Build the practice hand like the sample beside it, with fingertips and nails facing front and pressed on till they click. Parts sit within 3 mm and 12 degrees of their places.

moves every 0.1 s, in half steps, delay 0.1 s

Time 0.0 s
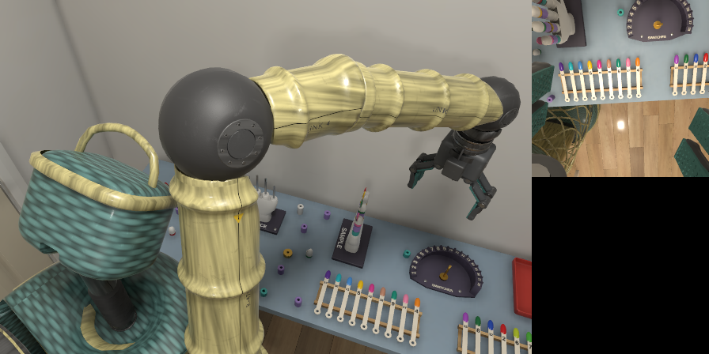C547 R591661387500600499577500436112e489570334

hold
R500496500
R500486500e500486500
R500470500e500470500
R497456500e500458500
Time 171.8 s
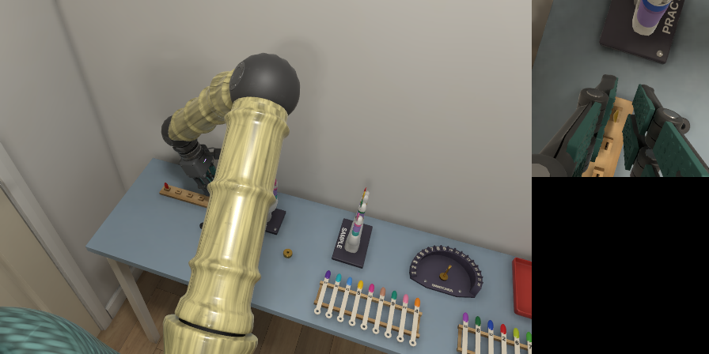C547 R463738459534594495469506405018e501602396

hold
R500500500
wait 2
R500508500501500498500
R500520500
R500528500
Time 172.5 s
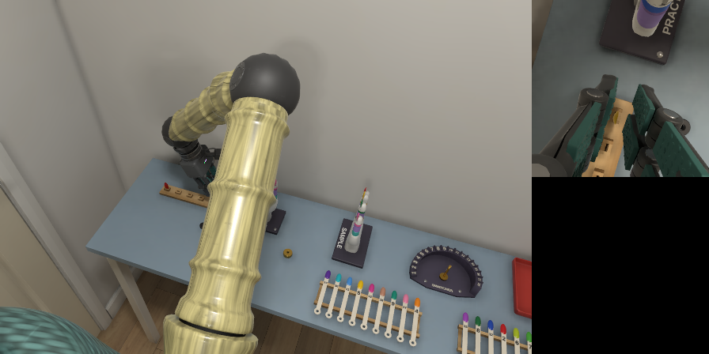C547 R463739459534594495469506405018e501603396

R500528500
R500520500e498516509
R498512499500498500488e501512506
R499506502e500506503
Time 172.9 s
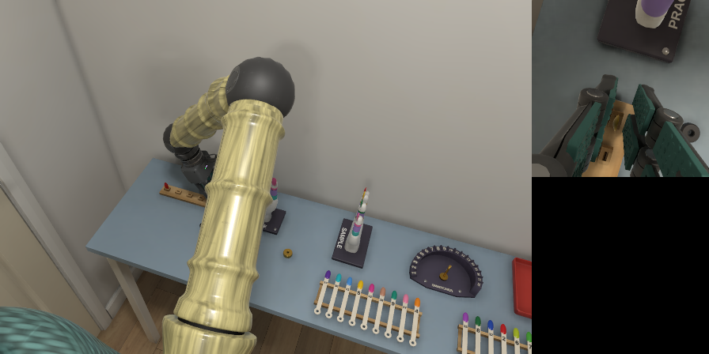C547 R464745459535594495469506405018e499606398

R497504500e499504502
hold
hold
R500502500500500500497
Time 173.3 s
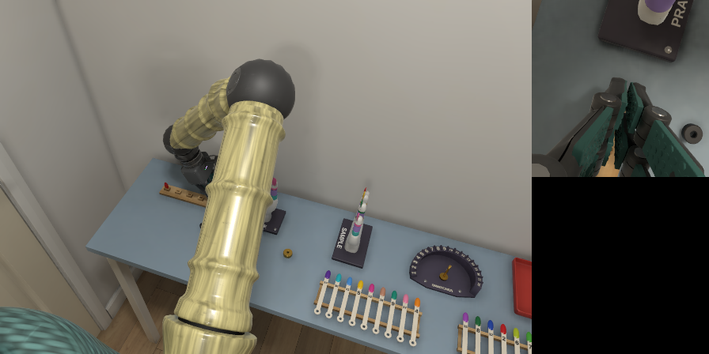C547 R463746459535594495470506405003e499607398

hold
hold
hold
R500502500500500500506
hold
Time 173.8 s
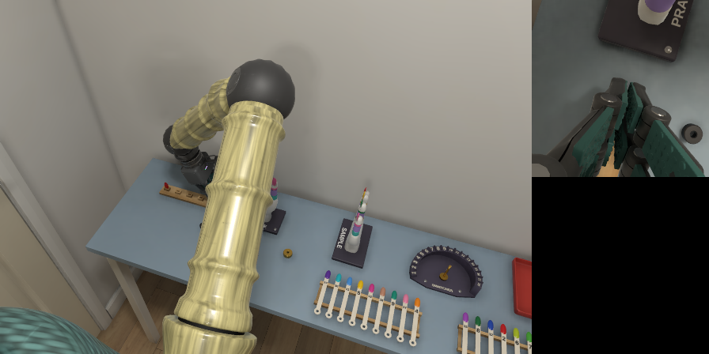C547 R463746459535594495470506405002e499607398

hold
hold
R498498499500500500495
hold
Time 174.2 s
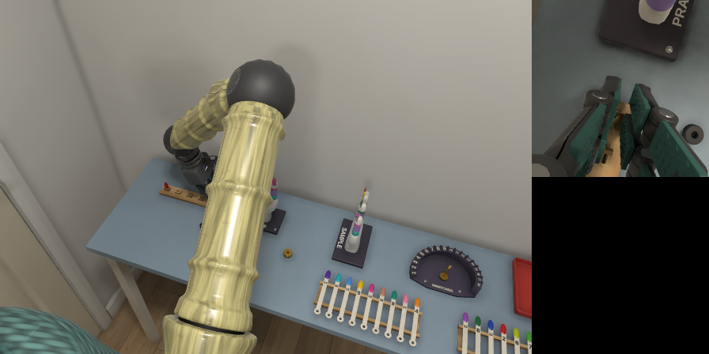C547 R463746459535594495470506405012e499607398

hold
hold
hold
hold
R501470498
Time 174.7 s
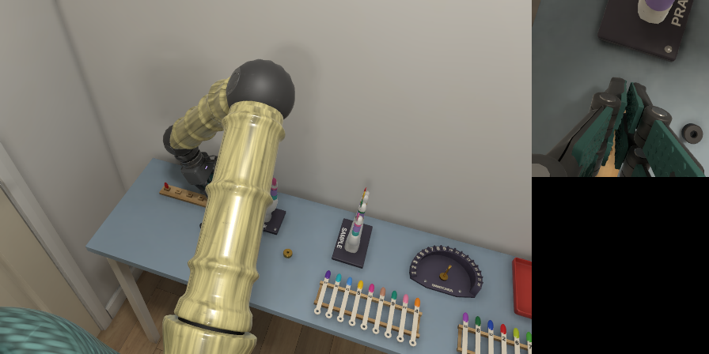C547 R463746459535594495470506405003e499607398

R503440500500494500500e514460478
R510414497500468503500e539442461
R519406492501440506500e565434446
R526412492501420508500e588440436
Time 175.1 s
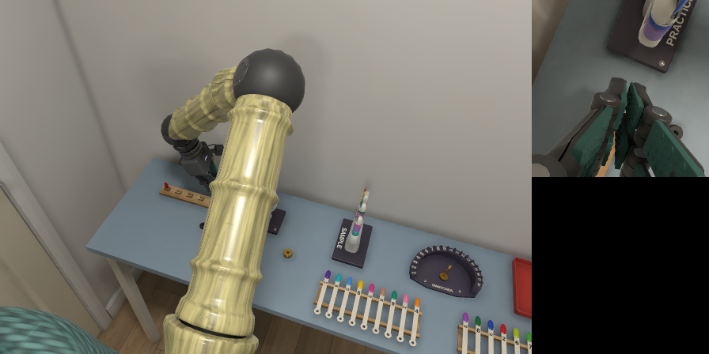C547 R465733459534594501485506401003e503599393

R527424490500410510500e603458435
R527436490497408510500e615480436
R527440490496408509500e617496437
R527448490494410508500e613512442
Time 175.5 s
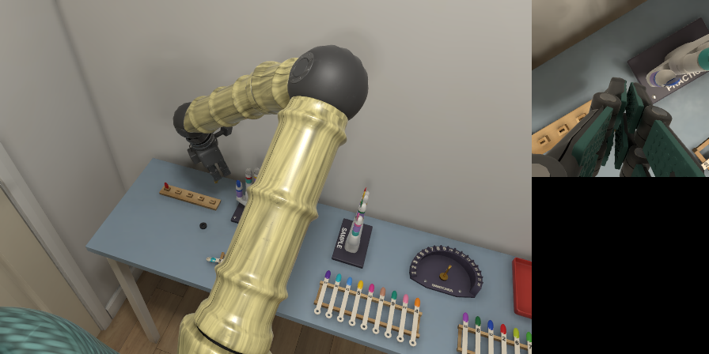C547 R470717457520596518549507413003e524589380

R524452491492416507500e603524449
R523456492491416506500e595534453
R522460491492416504500e583540459
R523462490492416501500e578550466
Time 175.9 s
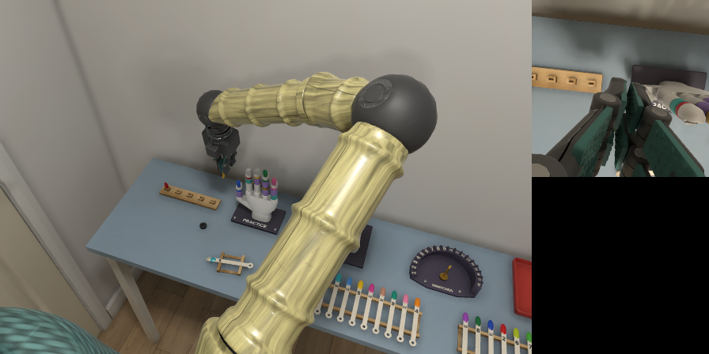C547 R475706455502598520591506458003e546594368

R524462488492418501500e573558472
R524464491490416500500e557552480
R526468489490414497500e538538486
R523468490490414497500e524526491
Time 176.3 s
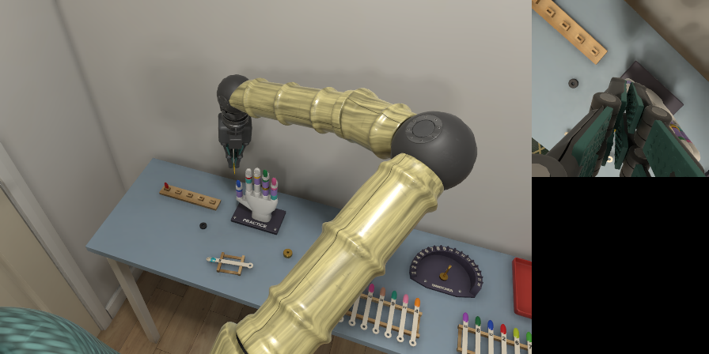C547 R481698452492599511598506518003e562604362

R524468488491410496500e518524496
R527470487492408494500e510518500
R527478487493410492500e505514504
R523484490493420492500e502510504
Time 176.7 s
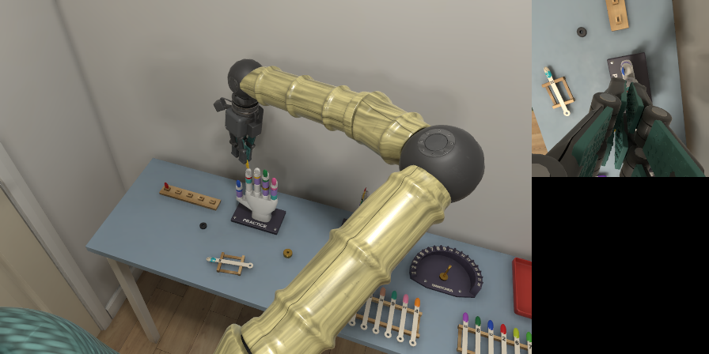C547 R487692450492600498566507575003e566610360

R516504492496442492500
R511522496498462496500
R504534498500480497500
R500536500
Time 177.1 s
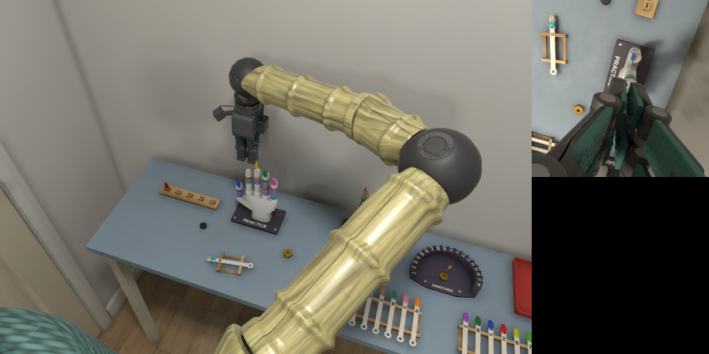C547 R490694448498600493533507594003e566612361

R498524499
hold
hold
hold
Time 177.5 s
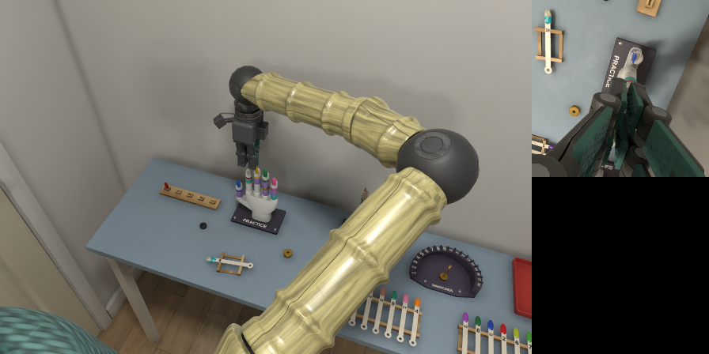C547 R490698448498600493532507594003e566613362

R499500502
R498502503
R498504503
R498506503
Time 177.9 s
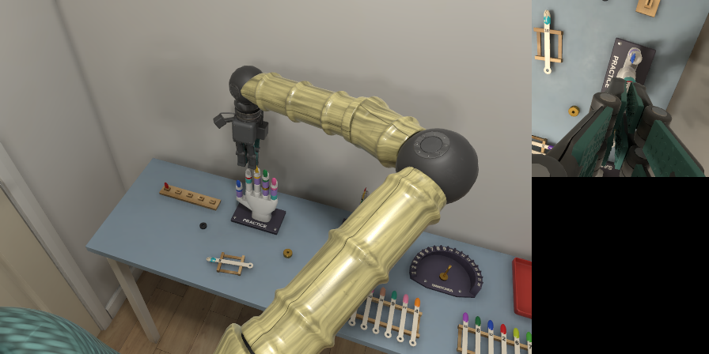C547 R490698449498600493533507594003e566613362

R499506502
hold
R497502500
R497500500501500506500
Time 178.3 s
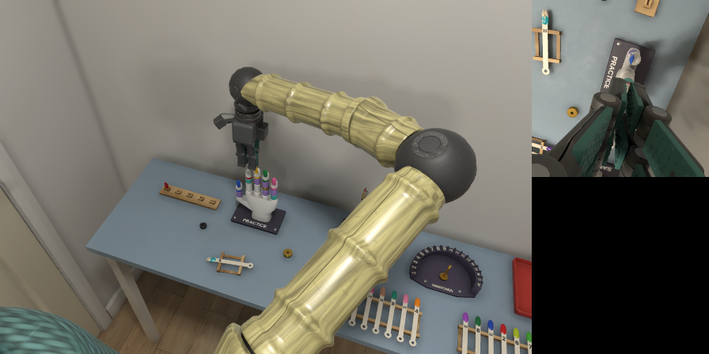C547 R490699449498600493533507594003e566614363

R498498499503500510500e521520488
R504498498505500516500
R507498498508500523500
R510498497509500524500
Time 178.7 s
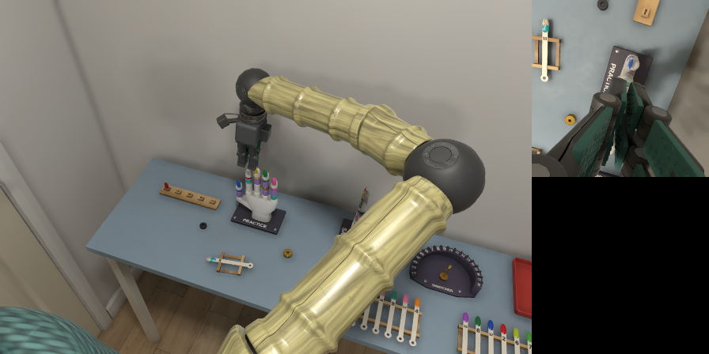C547 R490699449489599496532507594003e569617361

R508498496508500523500
R508500496508500523500
R508502496507500520500
R507502498505500516500
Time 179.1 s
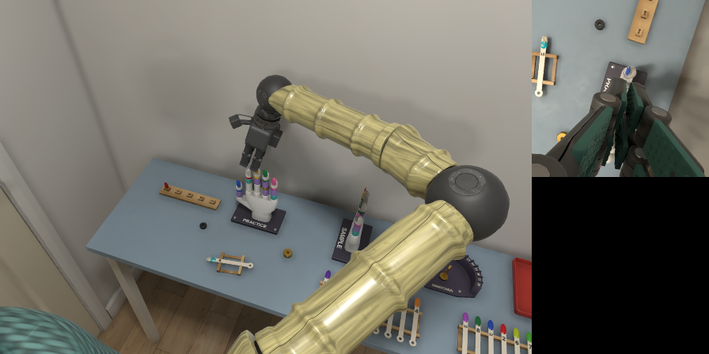C547 R492699448472596502531507595003e578623353

R504506498504500511500
R500508500
R497498500498500499500
R499498502
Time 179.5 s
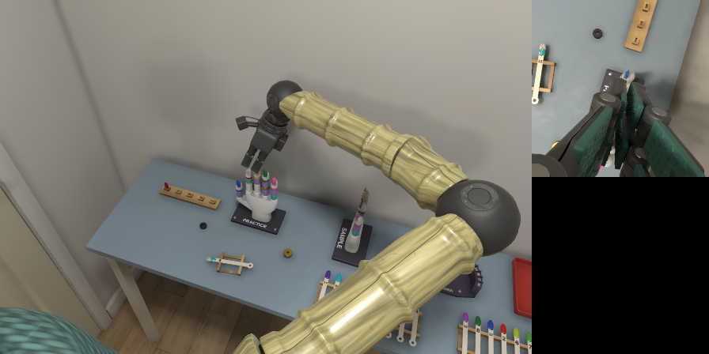C547 R493700448466594504530507595003e582627349

hold
hold
hold
hold
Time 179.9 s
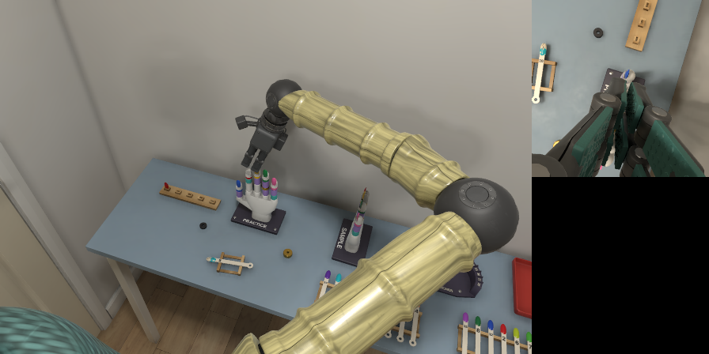C547 R493700448467594503530507595003e581626349

R498498499501500498508
hold
R500498500500500500500
hold
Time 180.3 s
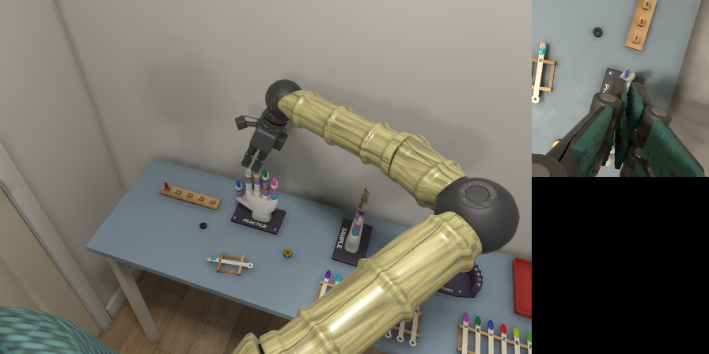C547 R493700448467594504530507595003e581626349

hold
hold
R497496500
R497472500
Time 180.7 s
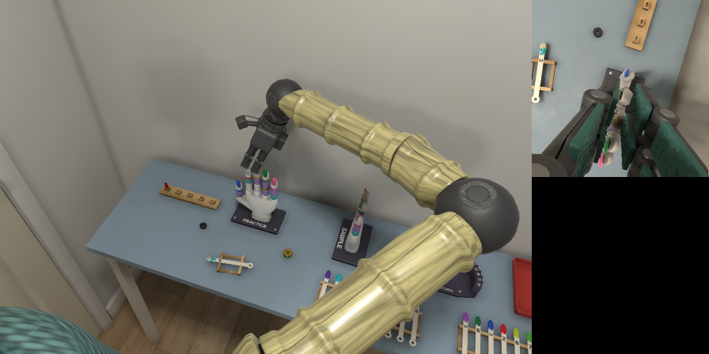C547 R493699448467594504530507595014e581626349

R494450501500504500500
R478446506500524500500
R460458513501548498500e485466504
R447482521501564498500e478464513
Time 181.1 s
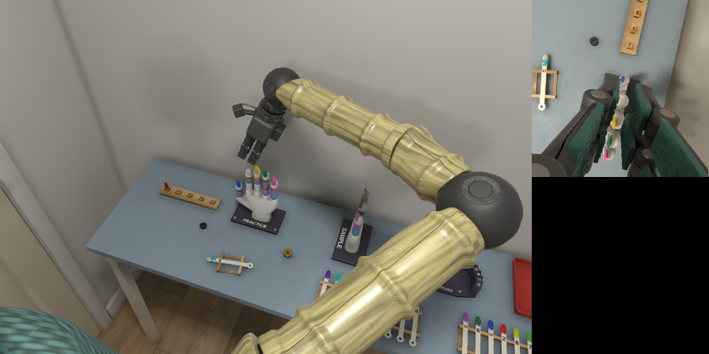C547 R490690449468594508542507591014e580622349

R442500521500572500504e464448521
R442512521502574501500e438408526
R443518520501574498500e419390529
R446518519501572498500e414406536
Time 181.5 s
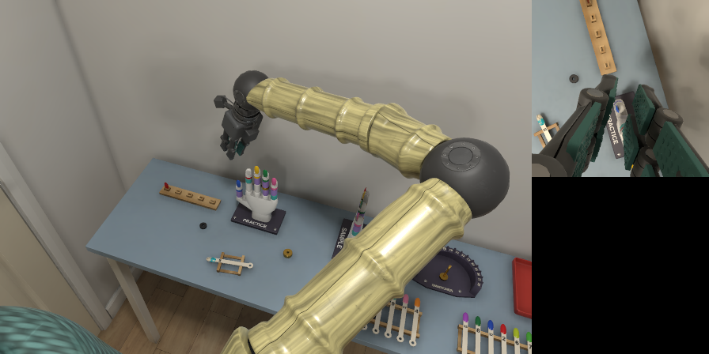C547 R479691454477594524582506558018e572609353

R446524519501572498500e409424542
R448528519502572501500e403434547
R447530518502574501500e389440552
R444532518501576498500e378448557
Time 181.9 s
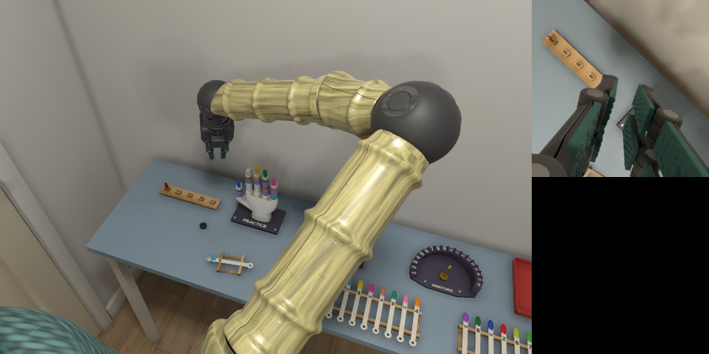C547 R468697458493594533600505508018e552592362

R442534521501576498500e370460561
R438542523501582498500e357472565
R436548522500588500500e350488568
R432552521502592501500e351506566
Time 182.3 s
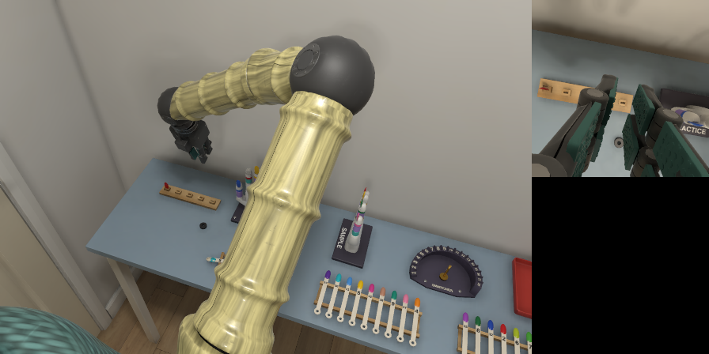C547 R455705463513594532587504451018e524583375

R432552521503590500500e356524563
R433558520501590498500e366542560
R434562521501590498500e375556557
R434568521503588500500e387570555
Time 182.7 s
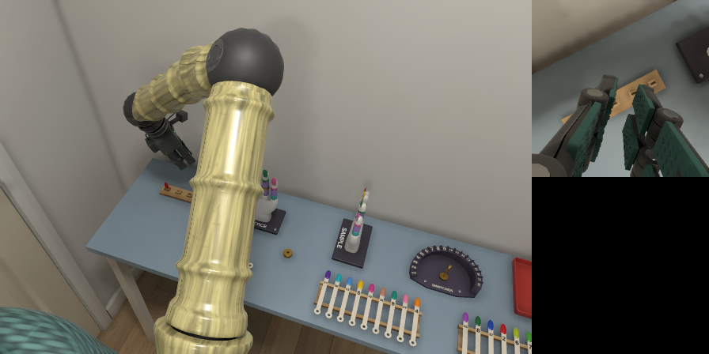C547 R441717468531593517538505408018e494588389

R436572519503584500500e403578550
R445574517503572500500e421580543
R458570513503556500500e439574535
R474558508502534501500
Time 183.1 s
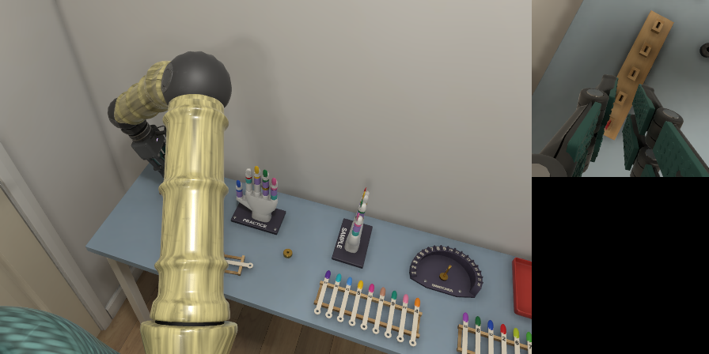C547 R428732472537593499481506402018e473604399

R488540503502516501500
R497520500
R500506500500502500500
R500498500500500500500
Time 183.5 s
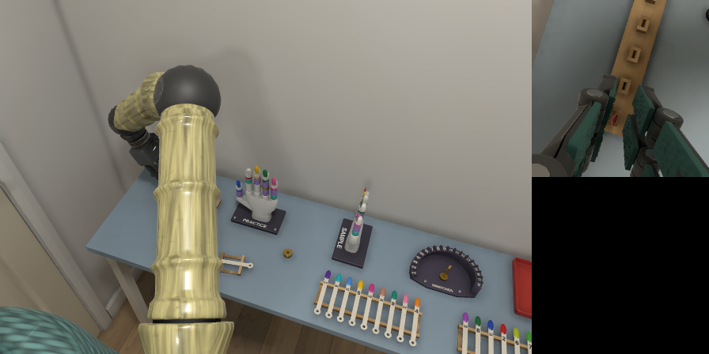C547 R426740472536593495470506405018e467613403

hold
R500500500
R500510500
R497520500502500501500
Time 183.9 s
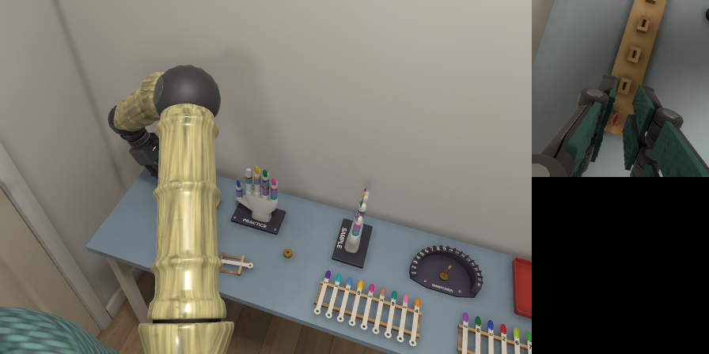C547 R426740473536593495470506405018e467613403

R497524500
R500522500
R501518498e505516506
R500512500e506512505
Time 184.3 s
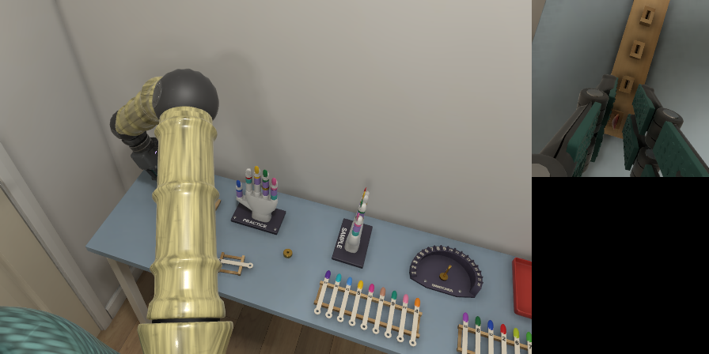C547 R426744473536593495470507405018e466615404

hold
hold
R498498499500500500489
R500500497
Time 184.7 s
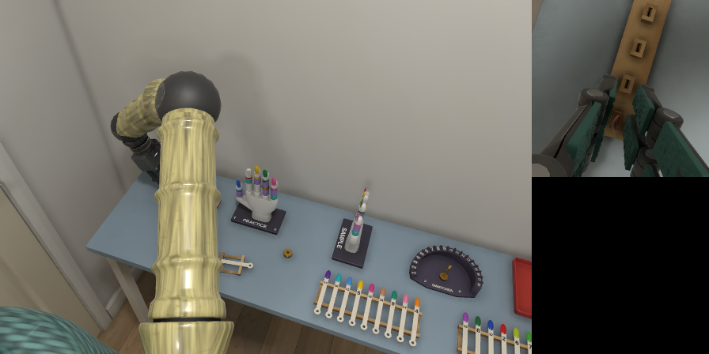C547 R426746473536593495470507405017e467617404

R501502498
R500502500
hold
hold
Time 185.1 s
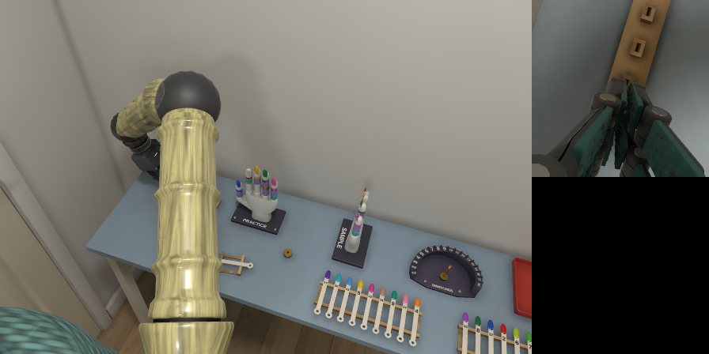C547 R426746473536593495470507405003e467617404

hold
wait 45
R501472498500498500500
R504440498499492502500
R520412493499468504500e546428472
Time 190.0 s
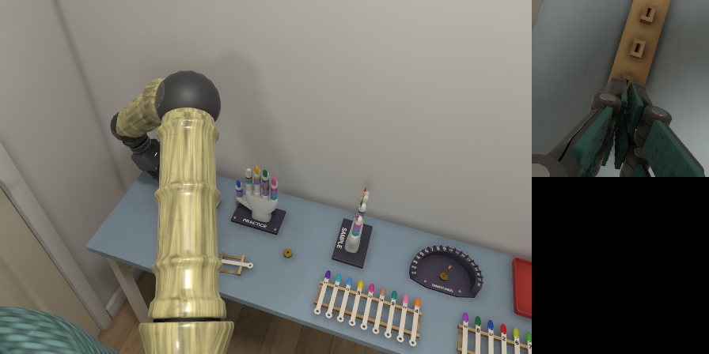C547 R426744473536593495470507405003e467615404

R540404487501442506500e579412461
R552408484501424508500e605410453
R556420482497416510500e620426452
R557428480494410511500e637446450
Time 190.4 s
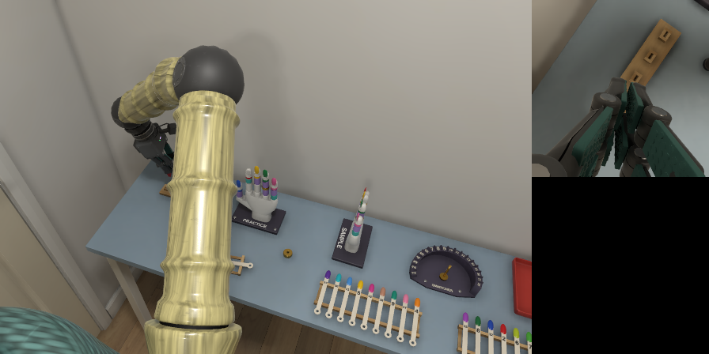C547 R433725470531595508507507400003e481598396

R558436479496408509500e646468451
R558442479494408508500e649490451
R557446480491412508500e645508453
R554452481491414506500e635524456
